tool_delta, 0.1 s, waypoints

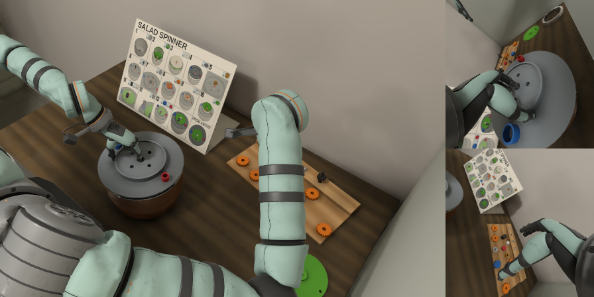R 105 574 536, 0 100 0, 15 0 99, 81, tips 13 -10 103, 18 89 104, 3 90 105. L -227 725 625, -4 100 -1, -100 -4 4, 33, tips 12 -8 105, 13 -68 105, 5 -38 53. Base. Camera 878, 2 74 68, 100 -3 0

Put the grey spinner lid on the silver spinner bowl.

R500500500 L500501502501501501485t500487499i501514498m500500500 B499500500
